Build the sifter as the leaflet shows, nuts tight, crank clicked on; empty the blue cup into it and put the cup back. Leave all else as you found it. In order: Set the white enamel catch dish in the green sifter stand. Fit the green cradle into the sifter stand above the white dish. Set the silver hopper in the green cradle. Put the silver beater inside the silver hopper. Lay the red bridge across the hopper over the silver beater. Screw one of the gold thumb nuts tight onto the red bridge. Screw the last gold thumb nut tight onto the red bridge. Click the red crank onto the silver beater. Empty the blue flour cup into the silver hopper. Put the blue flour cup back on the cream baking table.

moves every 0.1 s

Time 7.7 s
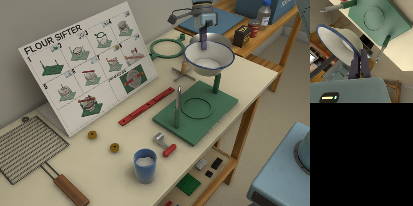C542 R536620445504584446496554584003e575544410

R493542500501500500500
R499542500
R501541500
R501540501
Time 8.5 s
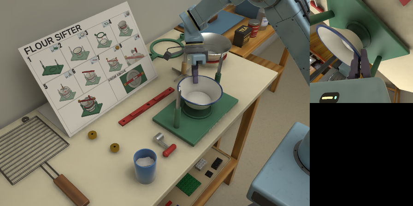C542 R534652444504585447496553585003e562556417

hold
hold
hold
R500504500498500499500
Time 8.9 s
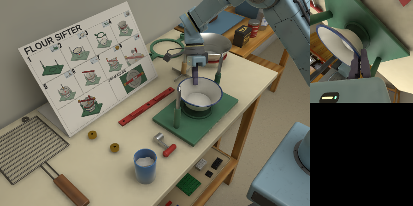C542 R534653444504585447496553585003e561556417

R500510500497500499500
R499514500
R499514499499500499500
R500511499499500499500
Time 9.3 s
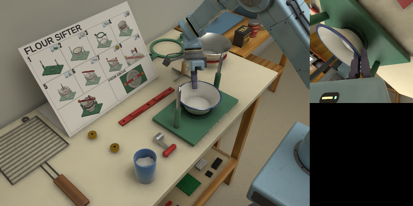C542 R534658444505583445497555583003e559560419

R500507500
R500503500
R500502500500500500514
hold
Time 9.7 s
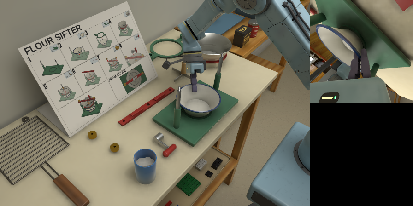C542 R533660444505583444497556583004e558561420

hold
hold
hold
hold
R499494506
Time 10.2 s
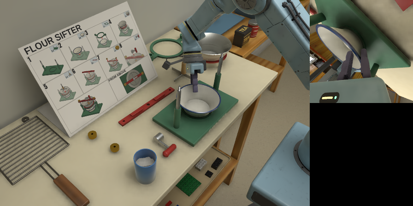C542 R534660444505583444497556583020e558561420

R499485513
R499472515501500501500
R500463517502500501506
R506472529505501500500
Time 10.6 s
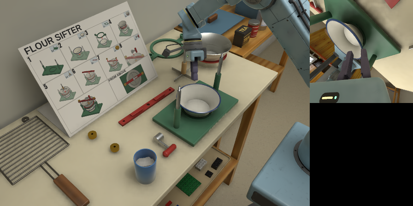C542 R533649451505584446497555584021e562558421

R512486544508502500500
R515496551510502500500
R515499552512502500500
R510501555513502500500
